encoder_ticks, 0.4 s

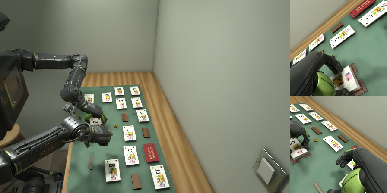R joints 101 74 -104 116 98 -45 21, 440 -222 949, -14 31 -94, 91 42 0, 60, tips 15 9 124, 23 84 126, 6 84 125, -10 40 66, -21 39 60. L joints 82 15 -96 113 44 -93 101, 431 -26 869, 0 -1 -100, -100 -3 0, 41, tips 14 -19 124, 24 -73 125, 6 -76 126, -10 -42 56, -22 -41 51. Torso joints 374. Base. Camera 482 -882 1587, 19 82 -53, 98 -19 6
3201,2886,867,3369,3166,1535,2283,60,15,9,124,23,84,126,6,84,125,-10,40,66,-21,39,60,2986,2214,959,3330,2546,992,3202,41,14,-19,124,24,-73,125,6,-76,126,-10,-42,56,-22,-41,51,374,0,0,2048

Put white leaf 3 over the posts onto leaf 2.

3201,2885,867,3369,3166,1535,2283,61,15,9,124,23,84,125,6,85,125,-10,40,66,-21,39,60,2978,2214,953,3327,2535,997,3203,26,16,-33,122,23,-68,124,6,-69,124,-10,-43,56,-21,-41,51,374,0,0,2048
